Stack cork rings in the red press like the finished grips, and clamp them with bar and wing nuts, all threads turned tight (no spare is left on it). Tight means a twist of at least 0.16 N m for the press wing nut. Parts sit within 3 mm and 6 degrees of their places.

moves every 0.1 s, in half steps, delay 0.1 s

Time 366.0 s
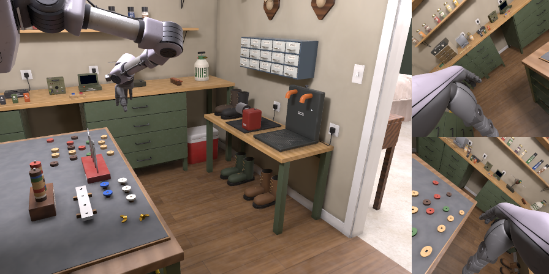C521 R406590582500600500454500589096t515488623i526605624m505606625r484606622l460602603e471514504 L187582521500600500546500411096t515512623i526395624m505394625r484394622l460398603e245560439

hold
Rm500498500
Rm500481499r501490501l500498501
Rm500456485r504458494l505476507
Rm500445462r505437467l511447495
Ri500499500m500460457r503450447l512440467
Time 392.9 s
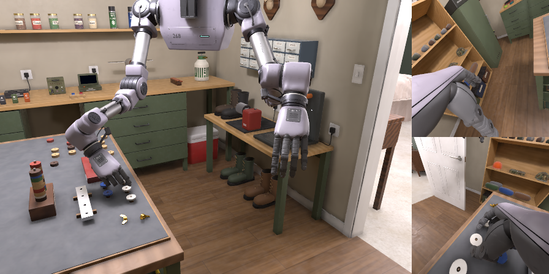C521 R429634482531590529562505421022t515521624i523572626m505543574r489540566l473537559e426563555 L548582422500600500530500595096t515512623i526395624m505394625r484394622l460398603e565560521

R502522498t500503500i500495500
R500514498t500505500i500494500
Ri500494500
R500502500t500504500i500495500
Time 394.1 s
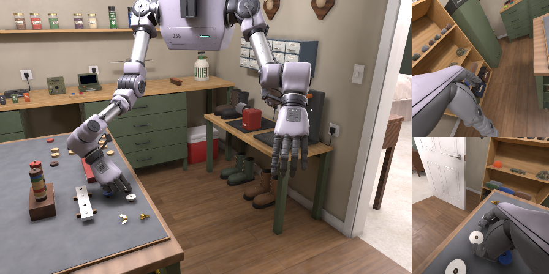C521 R429637482531590529562504421013t514526624i522565625m505543569r489540561l473537556e425562553 L548582422500600500530500595096t515512623i526395624m505394625r484394622l460398603e565560521

R496450502
R475440511500502500500t503510498m500500497r500501497l500501498
R444442526500504500500
R419448537500506500500m500500497r500501498l500501498
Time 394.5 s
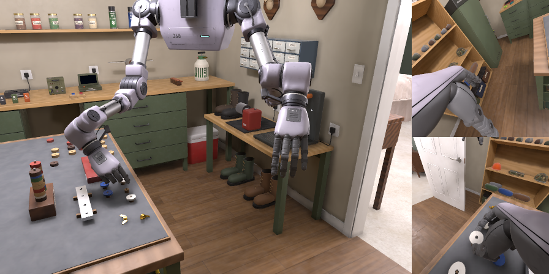C521 R426626483531591528561504421013t515526624i522565625m505543566r488541558l473538554e424566560 L549582422500600500530500595096t515512623i526395624m505394625r484394622l460398603e565560521

R413456537502508500500
R410458540502508500500
R410458540500506498500m500501499r500501499l500501499
R408458542500508498500
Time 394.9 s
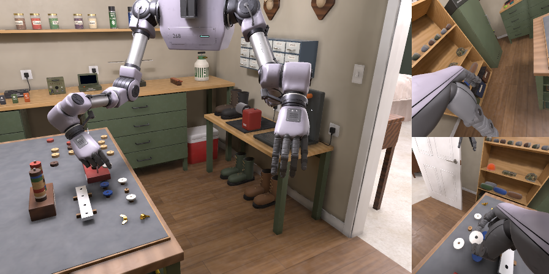C521 R407616492533591527556504417013t515526624i522565625m505543564r488541557l473539552e410567570 L549582422500600500530500595096t515512623i526395624m505394625r484394622l460398603e565560521

R412458539502508500500
R412460539502508500500
R412460539500508500500
R425458548500508500500
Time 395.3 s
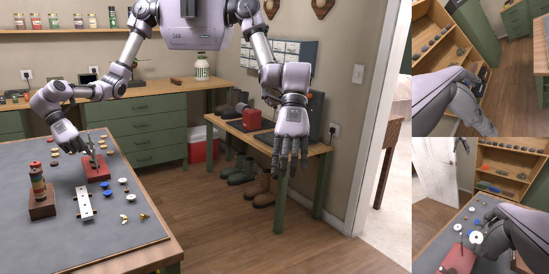C521 R388607500534591525551504414014t515526624i522565625m505544563r488542556l472540552e394563579 L549582422500600500530500595096t515512623i526395624m505394625r484394622l460398603e565560521

R452460559500508500500
R494470559
R533484545500502498500
R539494526
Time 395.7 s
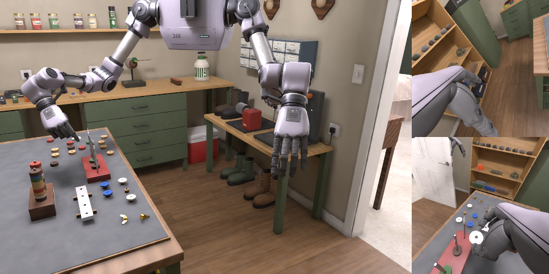C521 R381600512535591523547504412014t515526624i522565625m505544563r488542556l472540552e386562595 L548583422500600500530500595096t515512623i526395624m505394625r484394622l460398603e565560521

R519502510
hold
R500502498
hold
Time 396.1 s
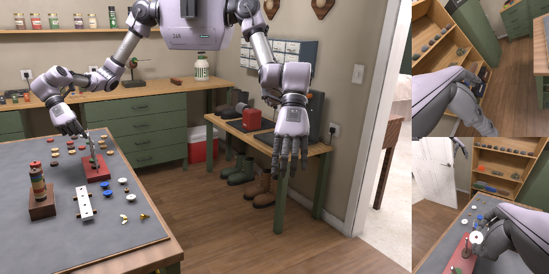C521 R385600514536591523547504412014t515526624i522565625m505544563r488542556l472540552e386562597 L548582422500600500530500595096t515512623i526395624m505394625r484394622l460398603e565560521

hold
R502500502
R515502507
R526506513
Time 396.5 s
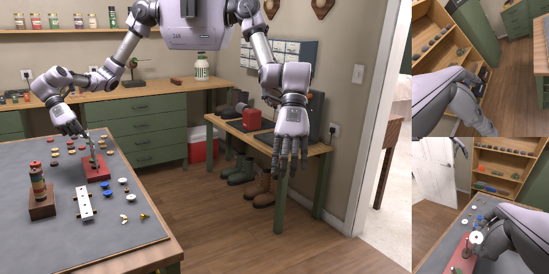C521 R386600515536591523547504412014t515526624i522565625m505544563r488542556l472540552e387563598 L548582422500600500530500595096t515512623i526395624m505394625r484394622l460398603e565560521

R526512513
R517514508
R508514503
R502516502
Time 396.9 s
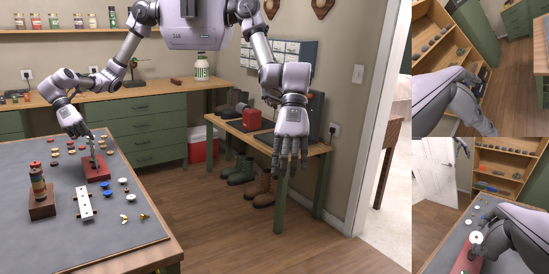C521 R390603517536591523547504412014t515526624i522565625m505544563r488542556l472540552e390565600 L548582422500600500530500595096t515512623i526395624m505394625r484394622l460398603e565560521

R500518500
R500520500
R500528500
R500538500
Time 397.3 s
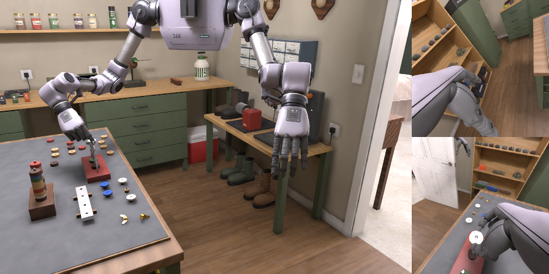C521 R390608517536590523547504412014t515526624i522565625m505544563r488542556l472540552e392566600 L548582422500600500530500595096t515512623i526395624m505394625r484394622l460398603e565560521

R500554500
R500568500
R500574500
R500568500
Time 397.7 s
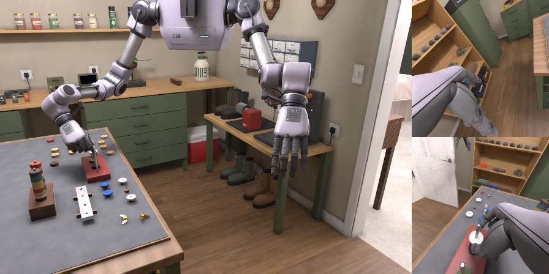C521 R390621517536590523547504412014t515526624i522565625m505544563r488542556l472540552e396568596 L548582422500600500530500595096t515512623i526395624m505394625r484394622l460398603e565560521

R500554500
R500536500t501508498i500492498r500501500l500501499
R500518500t500503499i500497499r500501500l500500499
R500508500t500499500i500501500r500499500l500499500
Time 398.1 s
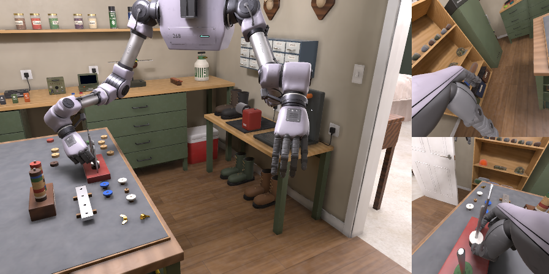C521 R390630517536590523547504412014t515525624i522565625m505544563r488543556l472540551e399569594 L548582422500600500530500595096t515512623i526395624m505394625r484394622l460398603e565560521

Rr500499500l500499501
Rt500499500i500501500
R500500500i500501500
Rt500497500i500503500
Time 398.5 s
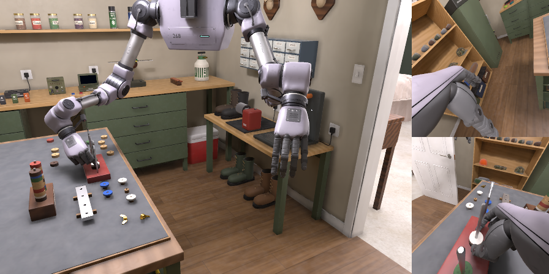C521 R390630517536590523547504412017t515524624i522567625m505544563r488542556l472539552e399569593 L548582422500600500530500595096t515512623i526395624m505394625r484394622l460398603e565560521

hold
Ri500504500m500499503r500499503l500500502
R496498498m500500506r500499505l500499505
R479488490m500500506r500500506
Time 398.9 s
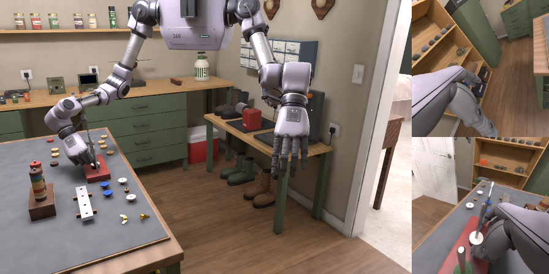C521 R390630517536590523547504412021t515521624i523571626m505544566r488541559l473539554e399569593 L548582422500600500530500595096t515512623i526395624m505394625r484394622l460398603e565560521

R461478476500498500500m500500506r500499506l500499504
R463472454500494500500m500499505r500499505l500499503
R483474435500488500500m500500504
R527492433500484500500
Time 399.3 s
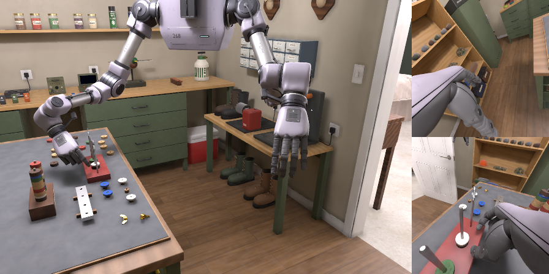C521 R384625507535590525551504414021t515521624i523572626m505543573r489540565l473537559e396565580 L548583422500600500530500595096t515512623i526395624m505394625r484394622l460398603e565560521

R564510439500480502500l500500501
R583520445500478502500
R583518443500478500500
R569514453500482500500
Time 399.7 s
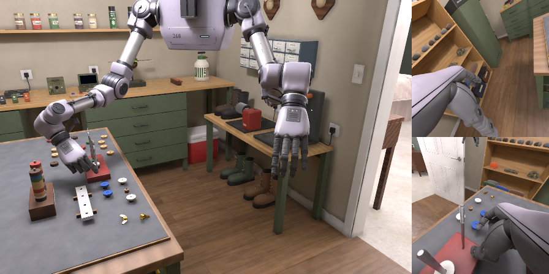C521 R399628495531590530564504423022t515521624i523572626m505544574r489540566l473537559e407563563 L549582422500600500530500595096t515512623i526395624m505394625r484394622l460398603e565560521

R555508464500486502500
R528506481
R509506493
hold
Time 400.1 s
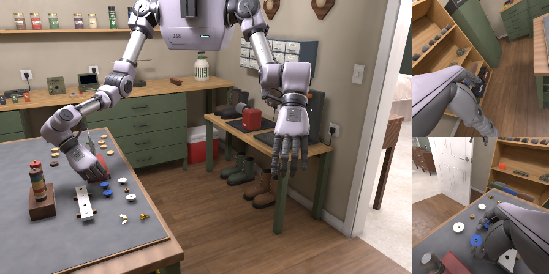C521 R406630490528591532569505427022t515521624i523572626m505544574r489540566l473537559e411561556 L548582422500600500530500595096t515512623i526395624m505394625r484394622l460398603e565560521

hold
hold
R502514496
R507528491
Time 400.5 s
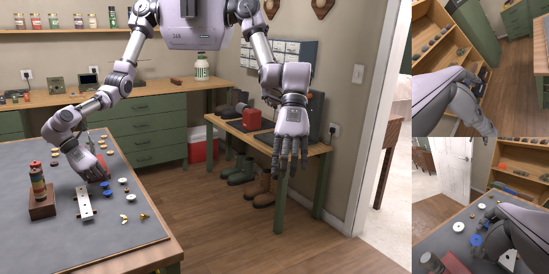C521 R406631490528591532568505427022t515521624i523572626m505544574r489540566l473537559e411560555 L548583422500600500530500595096t515512623i526395624m505394625r484394622l460398603e565560521

R507530491
R504528496t500501500i500499500
R500520498t500504500i499495500
R500510498
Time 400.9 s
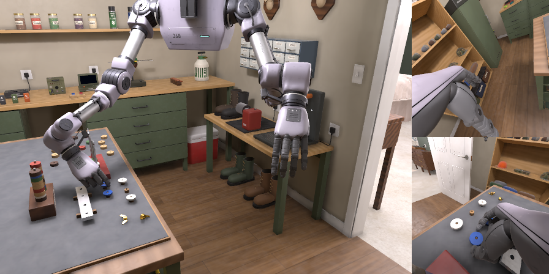C521 R407637489528590532568504427020t515522624i523570626m505544574r489540566l473537559e411555550 L548582422500600500530500595096t515512623i526395624m505394625r484394622l460398603e565560521

R500504500t500503501i499495500
Rt500503501i499495500
Rt500501500i500499500
Rt501504499i500496499
R500500500t501508498i499492498m500500497r500500498l500500498
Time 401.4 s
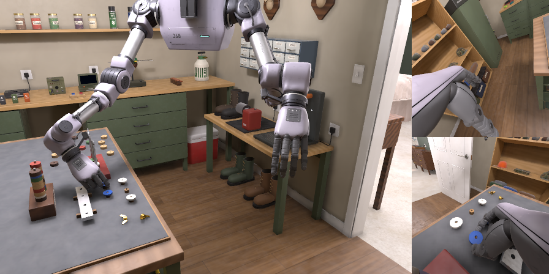C521 R407638489528591532568504427016t515524625i522566626m505544574r489540566l473537559e411555549 L548582422500600500530500595096t515512623i526395624m505394625r484394622l460398603e565560521

R500492500t501511497i499489496r500500497
R500482498i499490497m500500497l500500497
R496462496t501512498i499488497m500500497r500500497
R491440493t502512498i499489497m500500497r500500497l500500498
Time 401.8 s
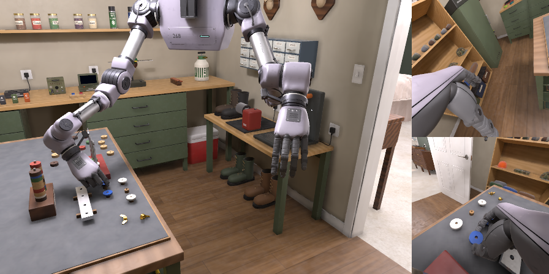C521 R407635488528591532568504427014t514526624i522565625m505544571r489540563l473537557e411558552 L548582422500600500530500595096t515512623i526395624m505394625r484394622l460398603e565560521

R489418491m500500497l500500498
R487404489t503512497m500500497r500501497l500500498
R483400492
R480396498500502498500m500500497r500501497l500501498
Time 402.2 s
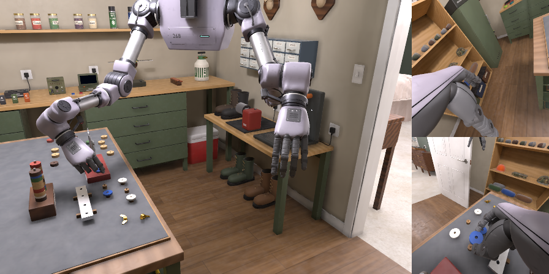C521 R405616486528591532568505427013t514526624i522565626m505544567r488541559l473537554e410560557 L549582422500600500530500595096t515512623i526395624m505394625r484394622l460398603e565560521

R472408519502506498500
R460422542502508498500
R451454567502512498500m500501498r500501499l500501498
R448482582500516498500
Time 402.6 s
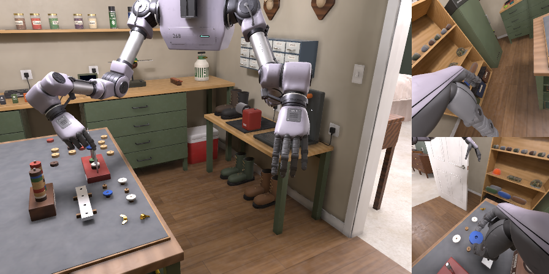C521 R398598492529591530565504424013t514526624i522565626m505544564r488541557l473538553e401563568 L548582422500600500530500595096t515512623i526395624m505394625r484394622l460398603e565560521

R449500592500516498500
R449508594502516498500
R449512594502516498500
R449512592500516498500
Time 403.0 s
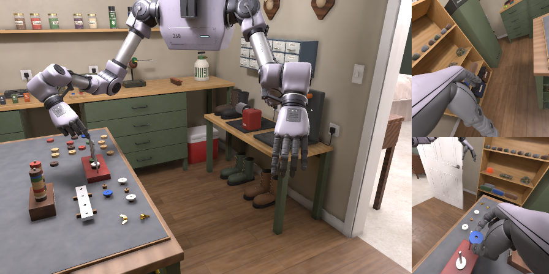C521 R387598512533591526555504417014t514526624i522565626m505545563r488542556l472539551e387562594 L548582422500600500530500595096t515512623i526395624m505394625r484394622l460398603e565560521

R458508579500514498500
R468504558500510500500
R481504532500506500500
R493504511
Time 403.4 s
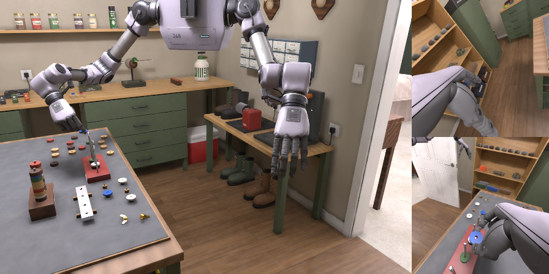C521 R379599527535591523547504412014t514526624i522565626m505545563r488542556l472539551e376553612 L548582422500600500530500595096t515512623i526395624m505394625r484394622l460398603e565560521

R500504500
hold
hold
hold
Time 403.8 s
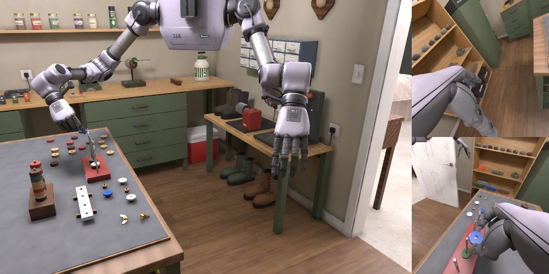C521 R378600528536591523547504412014t514526624i522565626m505545563r488542556l472539551e376553612 L548582422500600500530500595096t515512623i526395624m505394625r484394622l460398603e565560521

R515502507
R526504513
R524510514
R517512506
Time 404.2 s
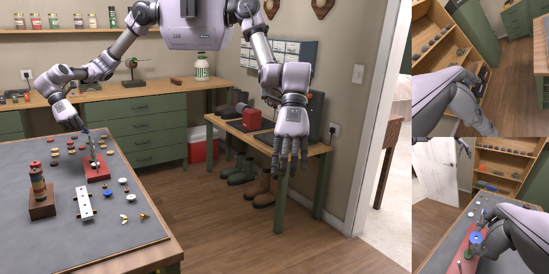C521 R382601529535591523547504412014t514526624i522565626m505545563r488542556l472539551e377554615 L548583422500600500530500595096t515512623i526395624m505394625r484394622l460398603e565560521

R510514503
R502516502
R500518500t504512497l500501500
R500522500
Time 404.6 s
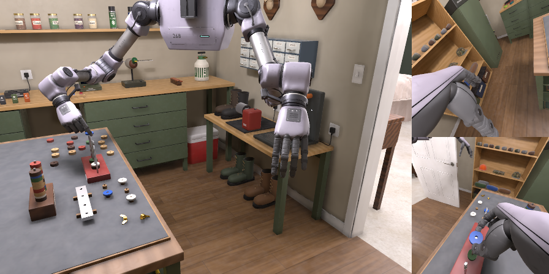C521 R383604530536591523547504412014t514526624i522565626m505545563r488542556l472539551e380556615 L548582422500600500530500595096t515512623i526395624m505394625r484394622l460398603e565560521

R500528500
R500538500
R500556500
R500568500
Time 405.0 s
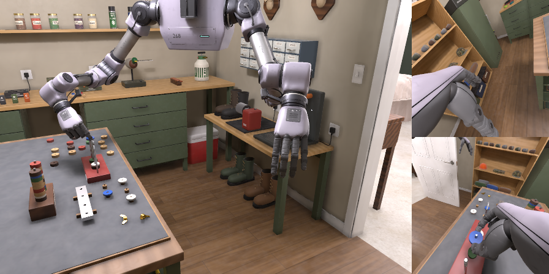C521 R383611530536590523547504412014t515526624i522565626m505545563r488542556l472540551e384560613 L548582422500600500530500595096t515512623i526395624m505394625r484394622l460398603e565560521

R500572500
R500568500
R500554500
R500538500t501509498i499491497
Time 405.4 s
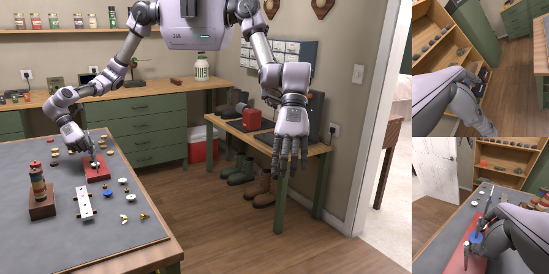C521 R383626530536590523547504412014t515526624i522565626m505545563r488542556l472540551e391565607 L548582422500600500530500595096t515512623i526395624m505394625r484394622l460398603e565560521

R500520500t501503499i500497499
R500508500t500499500i500501500
R500502500
Rt500499500i500501500
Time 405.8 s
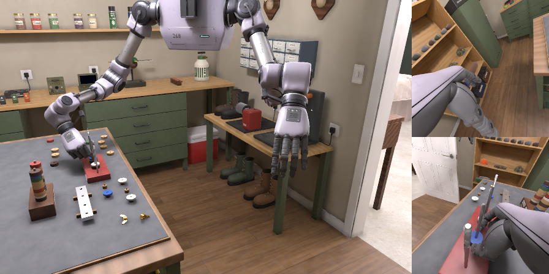C521 R383630530536591523547504412016t515525624i522566626m505545563r488542556l472540551e392566606 L548582422500600500530500595096t515512623i526395624m505394625r484394622l460398603e565560521

hold
Rt500497500i500503500
Rt500496500i500505500m500499503r500499503l500499502
Rm500499506r500499505l500498505
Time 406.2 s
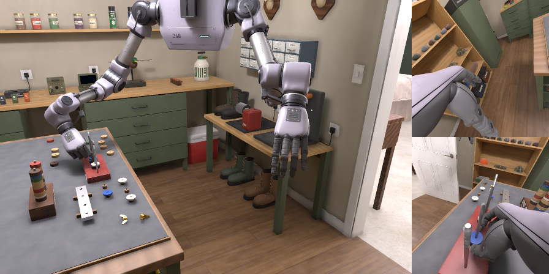C521 R383630530536591523547504412019t515523624i522569626m505545563r488542556l472540551e392566606 L548582422500600500530500595096t515512623i526395624m505394625r484394622l460398603e565560521

R498496498t500499500r500499505l501498506
R487474493m500500506r500499506l500499505
R475446489m500500506r500499505l500500503
R463422492l500500502
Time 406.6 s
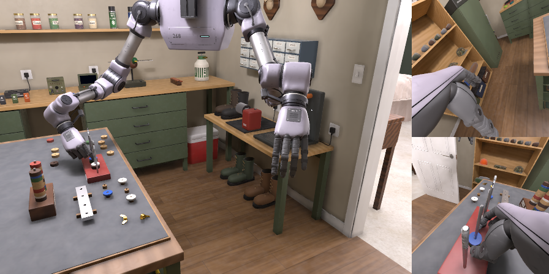C521 R382626529536591523547504412022t515521624i523572626m505544570r489541563l473538558e389564606 L549582422500600500530500595096t515512623i526395624m505394625r484394622l460398603e565560521

R458410500
R462410524500502500500m500500501
R471412549500504500500
R481424566500504498500
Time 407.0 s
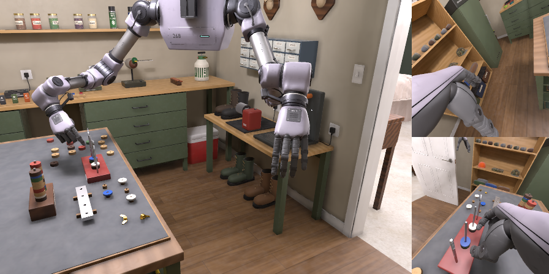C521 R373607532535591522546504411022t515521624i523572626m505544574r489540566l473538559e374550617 L548582422500600500530500595096t515512623i526395624m505394625r484394622l460398603e565560521

R489430571500504498500
R512452561500504498500
R535472547
R535490527
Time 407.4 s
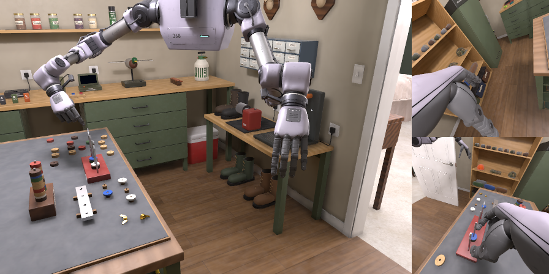C521 R374595546536591522544504410022t515521624i523572626m505544574r489540566l473538559e358517630 L548583422500600500530500595096t515512623i526395624m505394625r484394622l460398603e565560521

hold
R502500502
hold
hold
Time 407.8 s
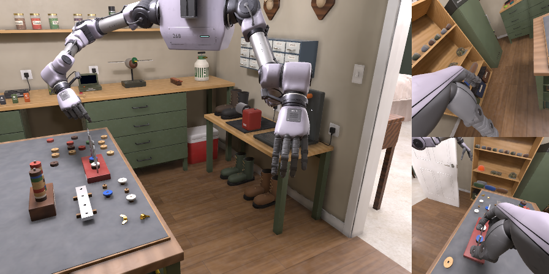C521 R377594548536591521544504410022t515521624i523572626m505544574r489540566l473538559e357512629 L549582422500600500530500595096t515512623i526395624m505394625r484394622l460398603e565560521

hold
B497495504
B492484514
B485471525
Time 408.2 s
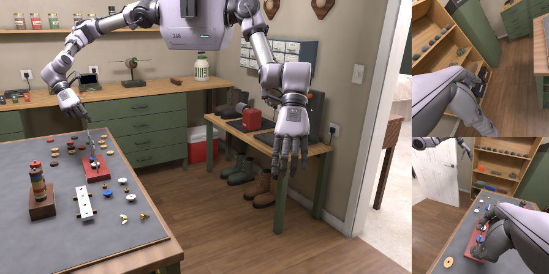C521 R377594548536591522544504411022t515521624i523572626m505544574r489540566l473538559e354512629 L549582423500600500529500596096t515512623i526395624m505394625r484394622l460398603e564560524

B479460535
B476453541
B474448545
B473446547
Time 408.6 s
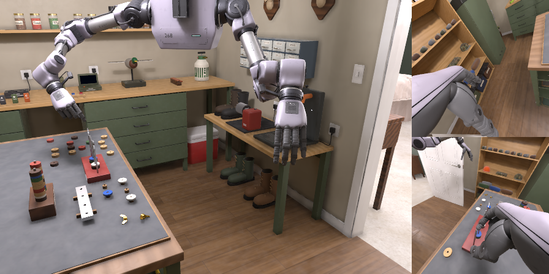C521 R368594549534591526554504416022t515521624i523572626m505544574r489540566l473538559e335512628 L553582444500600500519500598096t515512623i526395624m505394625r484394622l460398603e556560548

B475450544
B478457537
B483467528
B489479519
